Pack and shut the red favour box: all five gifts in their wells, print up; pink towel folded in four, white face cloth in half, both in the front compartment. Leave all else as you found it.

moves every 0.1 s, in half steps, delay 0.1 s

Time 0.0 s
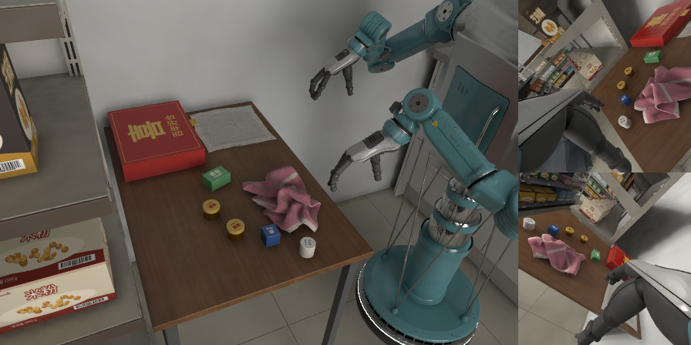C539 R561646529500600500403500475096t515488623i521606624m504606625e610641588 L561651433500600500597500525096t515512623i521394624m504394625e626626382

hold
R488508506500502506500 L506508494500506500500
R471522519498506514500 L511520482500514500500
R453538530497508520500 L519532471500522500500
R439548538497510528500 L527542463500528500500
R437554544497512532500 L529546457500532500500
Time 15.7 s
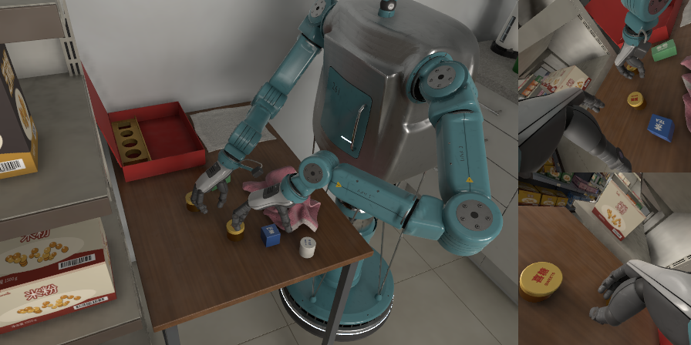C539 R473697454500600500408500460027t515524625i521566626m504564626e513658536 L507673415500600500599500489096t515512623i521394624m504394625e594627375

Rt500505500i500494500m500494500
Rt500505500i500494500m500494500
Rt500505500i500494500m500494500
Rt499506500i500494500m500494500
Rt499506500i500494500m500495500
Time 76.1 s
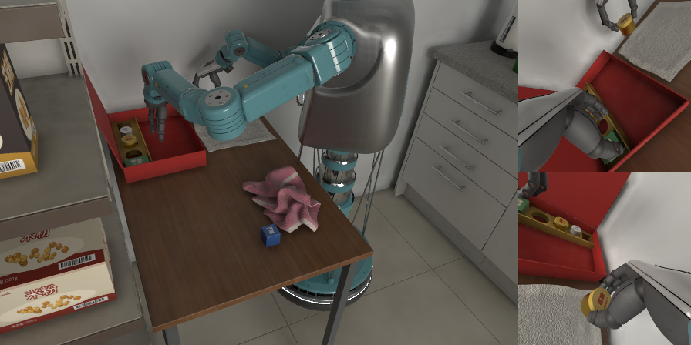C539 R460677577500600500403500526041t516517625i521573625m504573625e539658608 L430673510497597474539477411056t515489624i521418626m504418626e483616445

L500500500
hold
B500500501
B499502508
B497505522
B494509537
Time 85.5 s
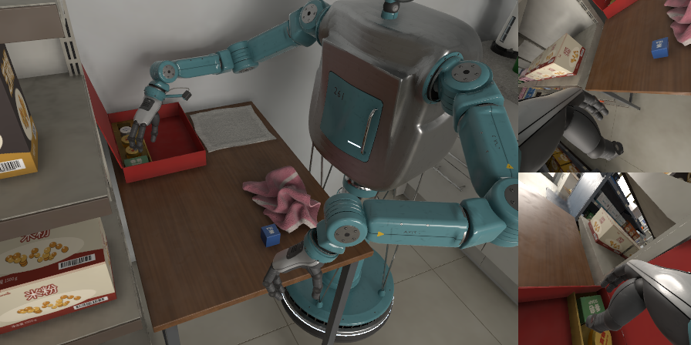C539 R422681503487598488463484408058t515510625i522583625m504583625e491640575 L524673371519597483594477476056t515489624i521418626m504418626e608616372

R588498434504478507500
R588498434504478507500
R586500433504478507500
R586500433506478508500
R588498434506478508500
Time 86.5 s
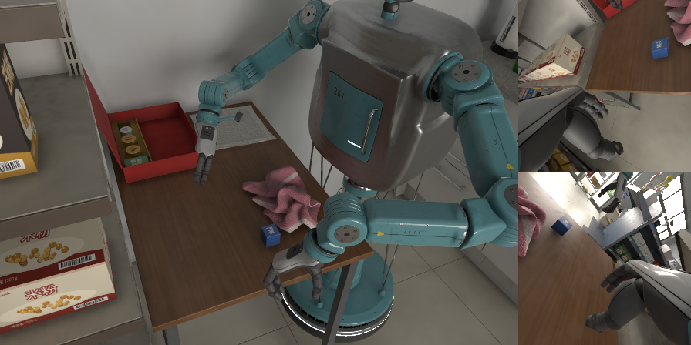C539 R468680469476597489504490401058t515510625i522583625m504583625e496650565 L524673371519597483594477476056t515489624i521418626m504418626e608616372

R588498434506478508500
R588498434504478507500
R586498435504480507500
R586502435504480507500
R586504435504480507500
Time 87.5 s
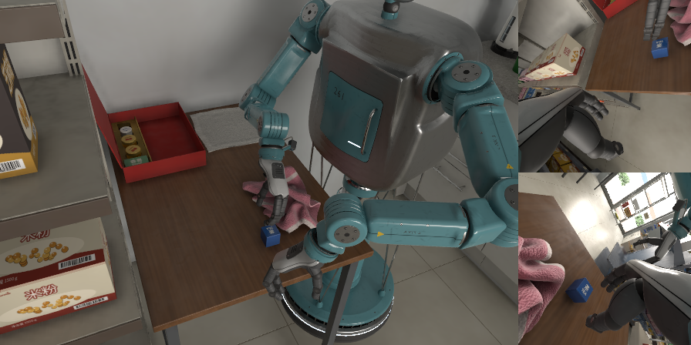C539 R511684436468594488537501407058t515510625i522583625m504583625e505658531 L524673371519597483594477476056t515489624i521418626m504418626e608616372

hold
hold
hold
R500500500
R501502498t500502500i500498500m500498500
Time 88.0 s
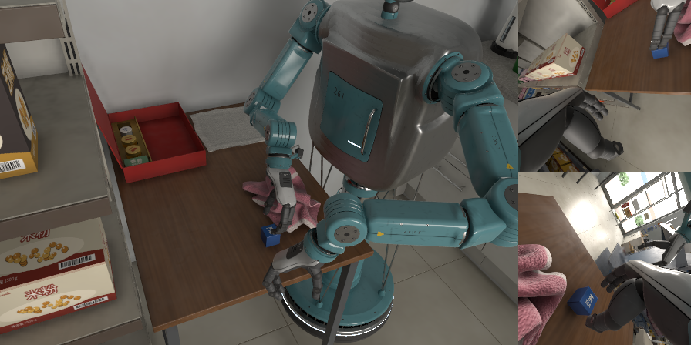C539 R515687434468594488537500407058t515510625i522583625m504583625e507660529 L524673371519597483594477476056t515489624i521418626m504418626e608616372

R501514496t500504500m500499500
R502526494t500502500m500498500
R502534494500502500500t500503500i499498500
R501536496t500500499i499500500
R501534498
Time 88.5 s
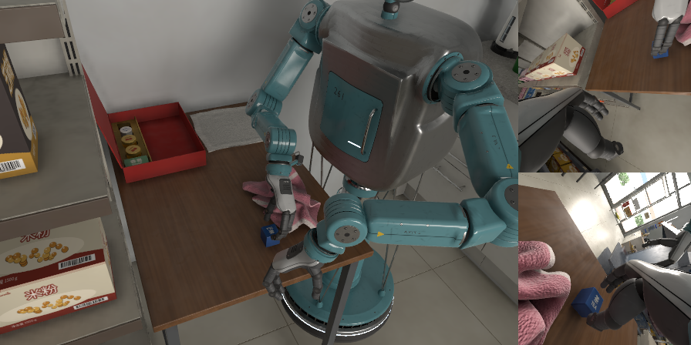C539 R515693433468594488536500407053t515513625i521580625m504581625e509660529 L524673371519597483594477476056t515489624i521418626m504418626e608616372

R501526498t500499500
R500514500
R500504500
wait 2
Rt500505500i501495500m500495500
hold
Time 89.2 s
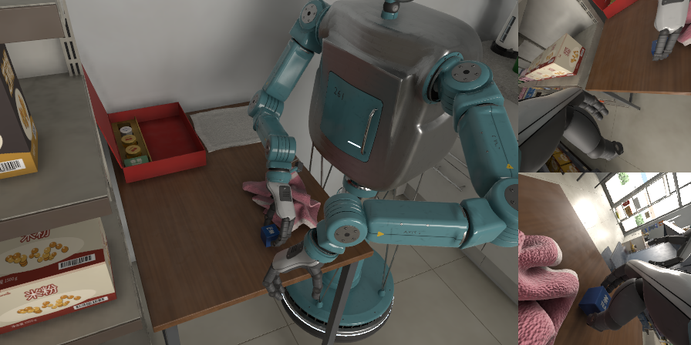C539 R515697432468594488536500407053t515513624i521581625m504581625e510662530 L524673371519597483594477476056t515489624i521418626m504418626e608616372

Rt500505500i500495500m500495500
Rt500504500i500495500m500495500
Rt500504500i500495500m500495500
Rt500504500i500495500m500495500
Rt500504500i500495500m500495500
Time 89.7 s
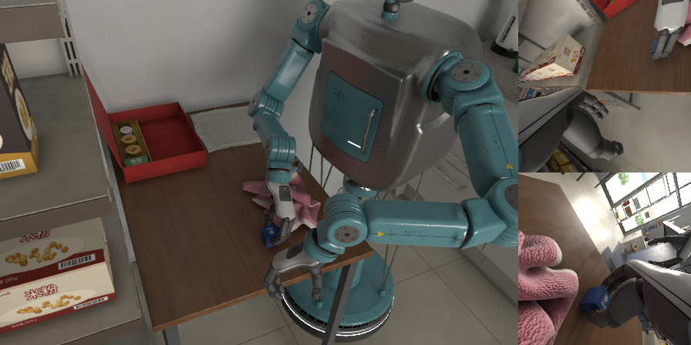C539 R515697432468594488536500407040t515519625i521573625m504573625e510662530 L524673371519597483594477476056t515489624i521418626m504418626e608616372

Rt500502500i500499500m500499500
Rt500507498i500496499m500499499
Rt501513498i500494499m500498499
Rt501514497i500492498m500496499
Rt501514498i499491498m500495499
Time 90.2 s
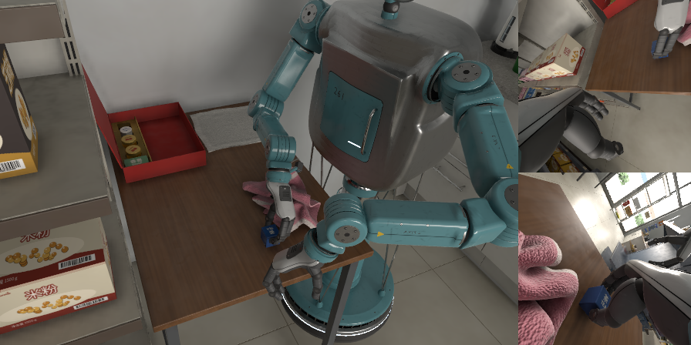C539 R515697432468594488536500407036t515521624i521571626m504572625e510662530 L524673371519597483594477476056t515489624i521418626m504418626e608616372

Ri499490498m500494499
hold
hold
R496472505
R491442510
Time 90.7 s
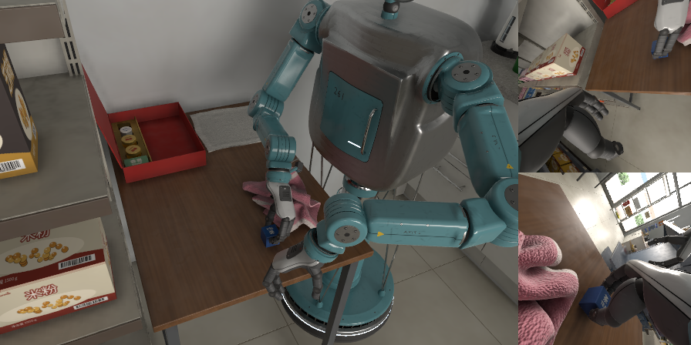C539 R515697433468594488536500407035t515521625i521571625m504571625e510662530 L524673371519597483594477476056t515489624i521418626m504418626e608616372

R483420516500502500500
R476416524500504500500
R464430537500508500500
R449454552499514502500
R437478565499522504500
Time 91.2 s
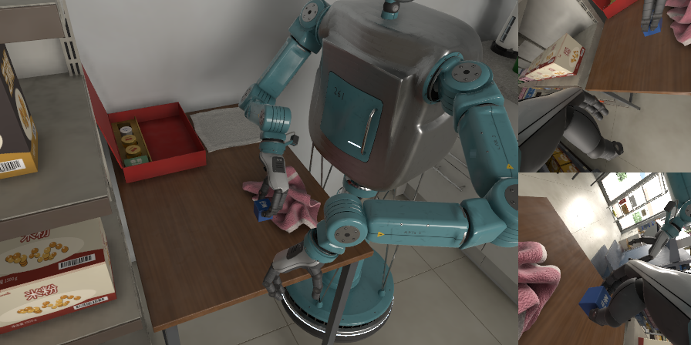C539 R508678439467594489532500405035t515521625i521570625m504571625e503658532 L524673371519597483594477476056t515489624i521418626m504418626e608616372

R429494573499526504500
R423500578497528503500
R423502578496528505500
R425502578498528506500
R425502578498526506500
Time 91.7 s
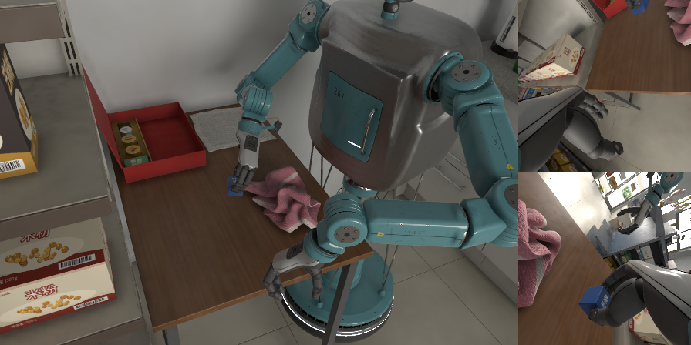C539 R489676459462592495508498400035t515521625i521570625m504571625e500657551 L524673371519597483594477476056t515489624i521418626m504418626e608616372

R424500576499526504500
R424500576499528504500
R426502576496528505500
R425502578496528505500
R423500578498528506500
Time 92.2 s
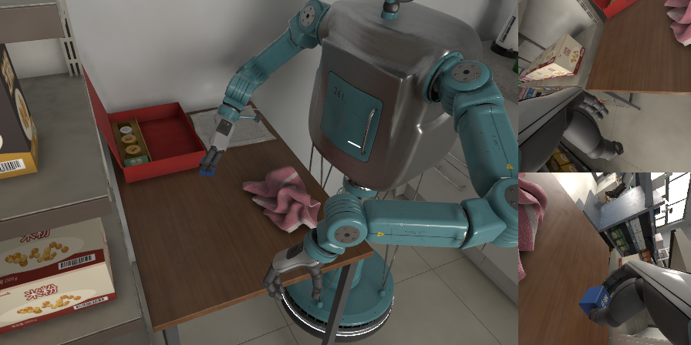C539 R468677480458591502484495401035t515521625i521570625m504571625e500652570 L524673371519597483594477476056t515489624i521418626m504418626e608616372

R423500578498528506500
R424500576498526506500
R423500578499526504500
R423502578497528503500
R426502576496528505500
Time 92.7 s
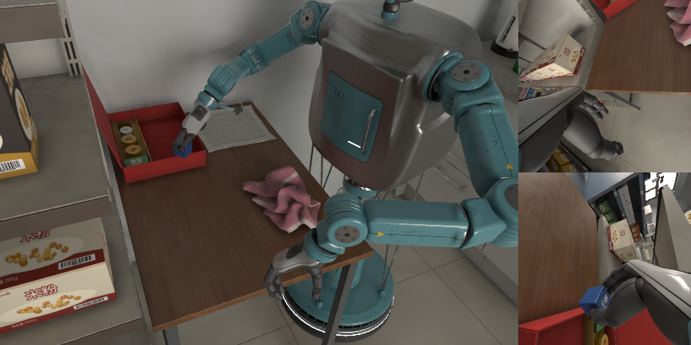C539 R448677501456589511460492409035t515521625i521570625m504571625e501644584 L524673371519597483594477476056t515489624i521418626m504418626e608616372

R426500576498528506500
R423500578498528506500
R423500578498528506500
R423500578498528506500
R423500578497528503500
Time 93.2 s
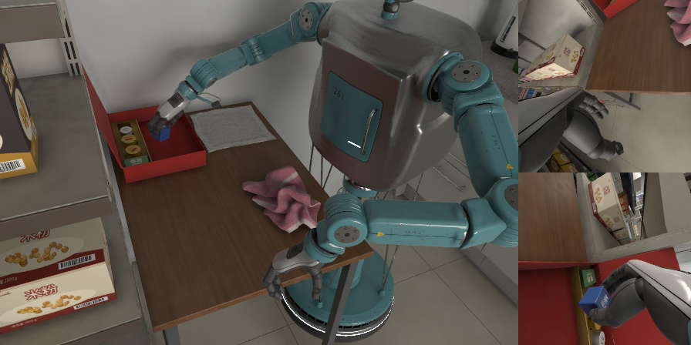C539 R427677521456588520439488422035t515521625i521570625m504571625e502639591 L524673371519597483594477476056t515489624i521418626m504418626e608616372

R423502578497526503500
R424500576498526506500
R424500576498528506500
R424500576498528506500
R424502576498526506500
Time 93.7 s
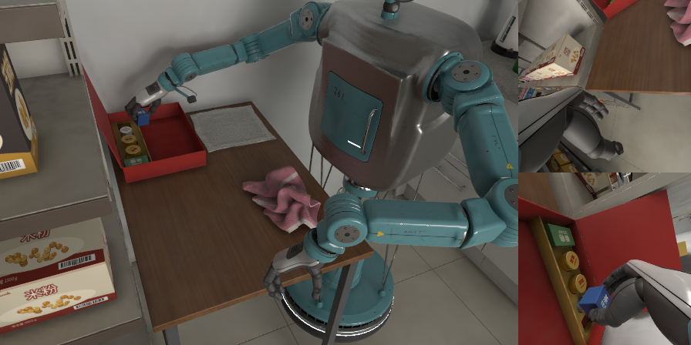C539 R407677542460587529422483440035t515521625i521570625m504571625e500638591 L524673371519597483594477476056t515489624i521418626m504418626e608616372

R427504570498524506500
R436512561497522503500
R451528540499516502500
R463542520499510502500
R476546505t500514497i500492498
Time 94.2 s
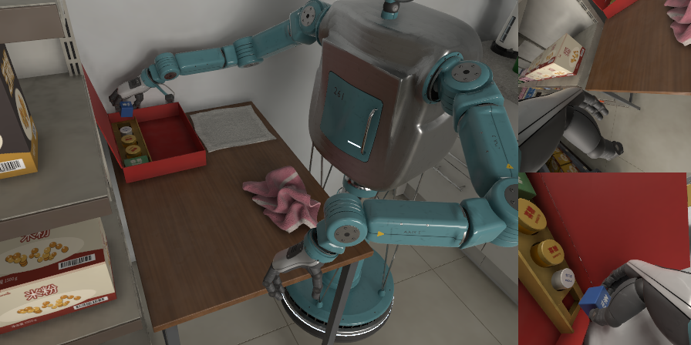C539 R390681558463586534412480456035t515521625i521570625m504571625e495639583 L524673371519597483594477476056t515489624i521418626m504418626e608616372

R487540496
R495524494
hold
hold
hold
R501510496501504502500
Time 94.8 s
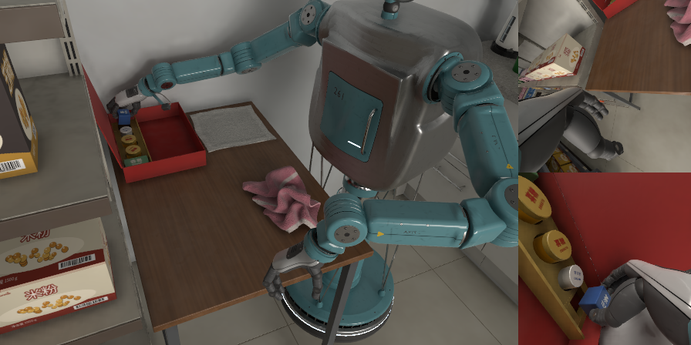C539 R388688557463586535412480457035t515521625i521571625m504571626e493641577 L524673371519597483594477476056t515489624i521418626m504418626e608616372

R502518492501508502500
R502518494
R501510498
R503506497
R504504493
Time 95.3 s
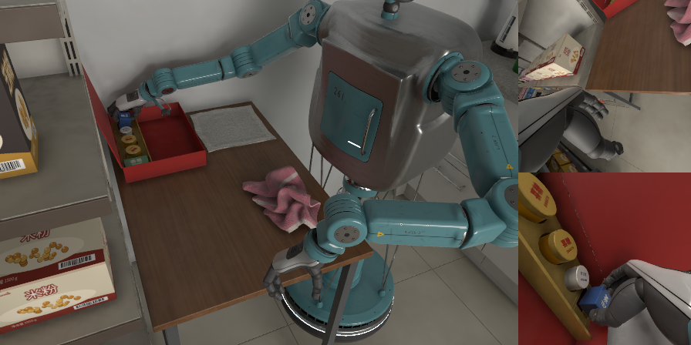C539 R388691557463586536411479460035t515521625i521571625m504571626e494644575 L524673371519597483594477476056t515489624i521418626m504418626e608616372

R503502497495498496500
R501502504487498494500
R500504508483496493500
R500504508483496493500
R498504506
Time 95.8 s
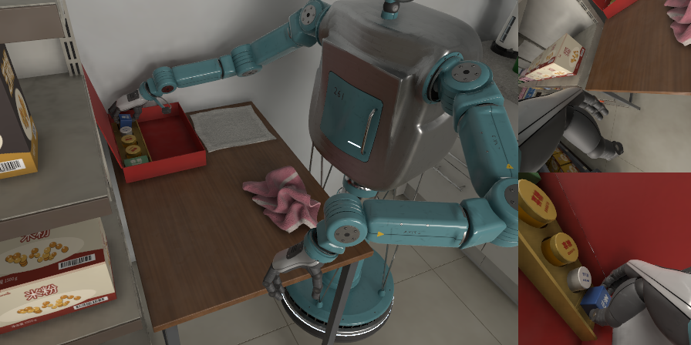C539 R389693556466589529411479460035t515521625i521571625m504571626e494643576 L524673371519597483594477476056t515489624i521418626m504418626e608616372

R499506502
R500510500
R500512500
hold
R500504500
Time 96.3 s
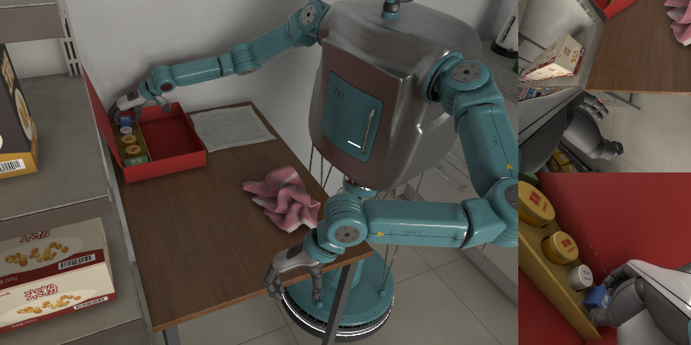C539 R388694557467591525411479460035t515521624i521571625m504572626e493642576 L524673371519597483594477476056t515489624i521418626m504418626e608616372

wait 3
Rt500506499i500495499m500497499
R498500499t500499500i500499500m500499500
R496498499i500501500m500501500
R494494498t500499500i500502500m500502500
R494484498t500499500i500503500m500503500
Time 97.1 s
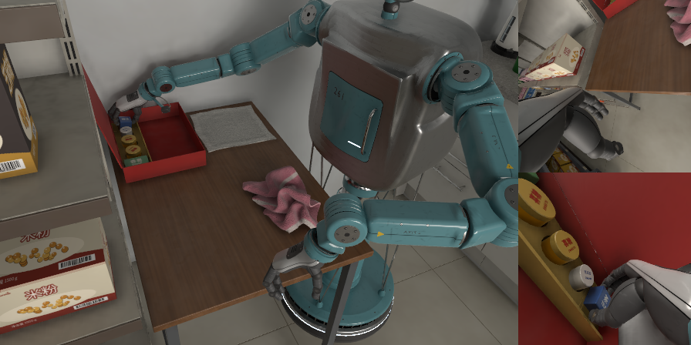C539 R388695557467591525411479460038t515519625i521572625m504572626e493642576 L524673371519597483594477476056t515489624i521418626m504418626e608616372

R497472497t500498500i500503500m500503500
R501456496498500499500t500496500i500504500m500504500
R508448494t500497500
R525450484497498497500
R544460469496496493500
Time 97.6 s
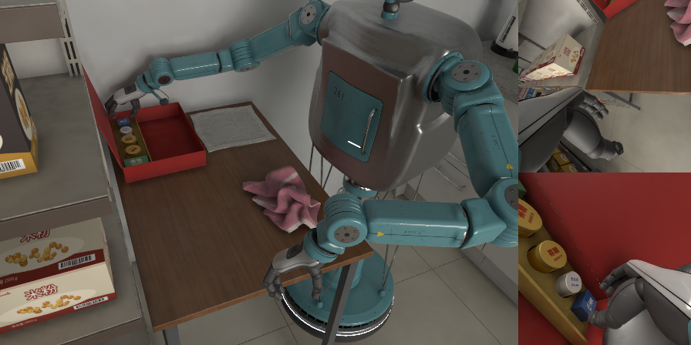C539 R388686556468591525411479460046t515516624i521577625m504577626e492640578 L524673371519597483594477476056t515489624i521418626m504418626e608616372

R564474452495494490500
R578484441491494487500e523496536
R587488438492492485500e522498531
R589488436492492485500t500501500e520500525
R588490434490492485500
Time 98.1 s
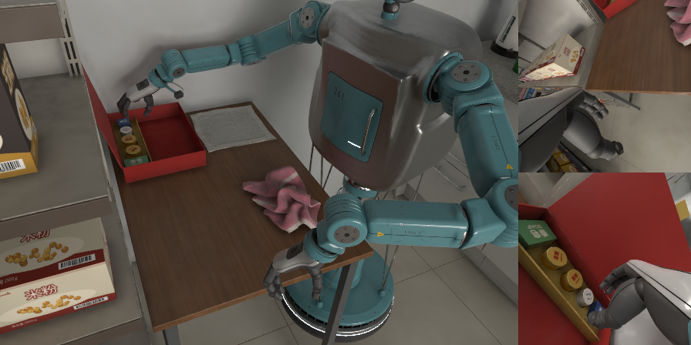C539 R406679543475595518411485457047t515516624i521577625m504578626e498639587 L524673371519597483594477476056t515489624i521418626m504418626e608616372

R587490436490492485500
R587490436492492485500
R588490434492494485500
R588490434490494485500
R587490436489492486500
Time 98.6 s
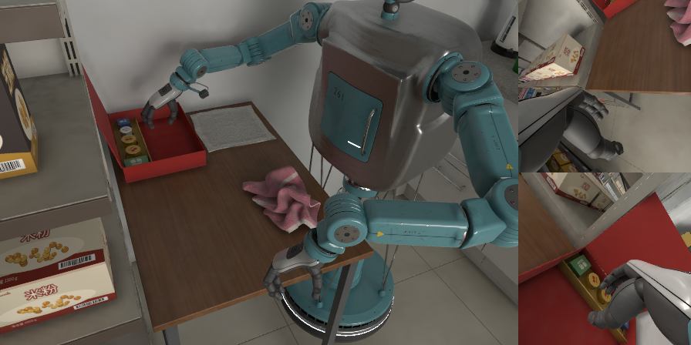C539 R430676526486599509413492452046t515517624i521577625m504578626e502641590 L524673371519597483594477476056t515489624i521418626m504418626e608616372

R587490436491492487500
R585490437492492485500
R573490444493494488500
R557494456495496490500
R532496476
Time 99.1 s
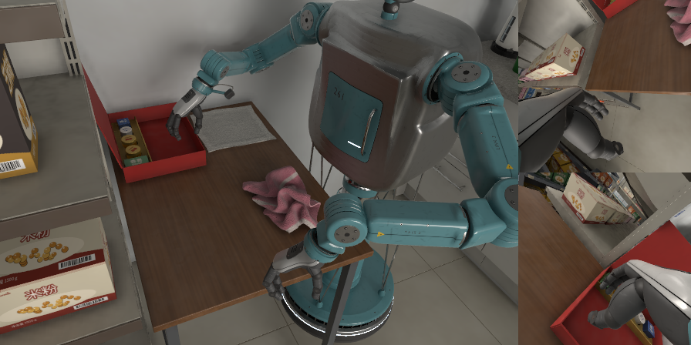C539 R452674509497600501416499446046t515517624i521577625m504578626e504646586 L524673371519597483594477476056t515489624i521418626m504418626e608616372

R510500493499498498500
hold
hold
R500500500
B497501498
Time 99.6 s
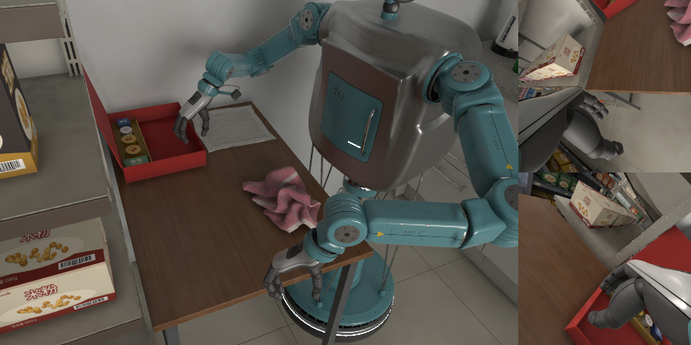C539 R457673506500600500416500445046t515517624i521577625m504578626e504647584 L524673371519597483594477476056t515489624i521418626m504418626e608616372

B486503493
B472507485
B459511478
B450513473
B445514471
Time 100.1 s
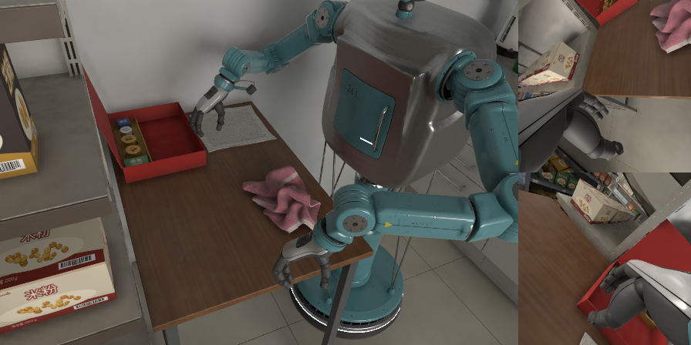C539 R470674518500600500414500450046t515517624i521577625m504578626e518647591 L530673379518597482593477471056t515489624i521418626m504418626e613616375

B445515470
B448514472
B456512476
B468509483
B482505490
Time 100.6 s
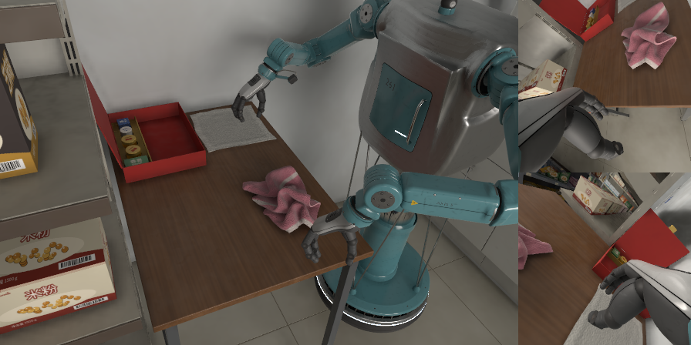C539 R500673538500600500409499459046t515517624i521577625m504578626e556647607 L546673394516597480590477462056t515489624i521418626m504418626e628616382

hold
hold
hold
hold
R502498500
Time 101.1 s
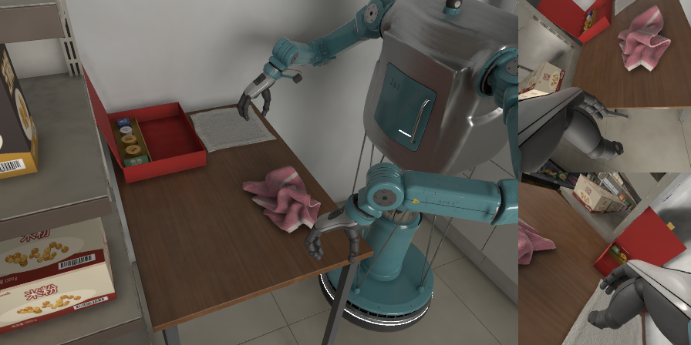C539 R503674540500600500408500460046t515517624i521577625m504578626e562647609 L547673395516597480589477461056t515489624i521418626m504418626e630616383

hold
hold
R516504482500496500500t500505500i500495500m500494499 L502502518502492502500t500496500i500504500m500505500
R533508462500490500500 L506506537505484507500t500490500i500510500m500511500
R547510445500486500500t500505500i500495500 L508510551507478509500t500497500i500501500m500501500
